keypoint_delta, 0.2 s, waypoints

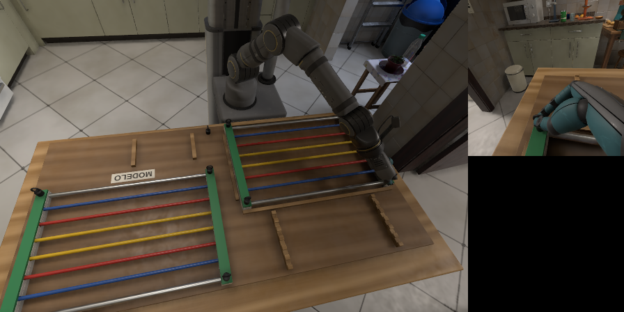R 494 553 339, 73 67 12, 4 13 -99, 0, tips 14 33 104, 15 40 105, 5 37 58. Base. Camera 612, 5 82 58, 100 -6 0

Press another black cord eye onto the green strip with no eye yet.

R500498500500500499500500499t499505499i500497499m500500500 B500500500
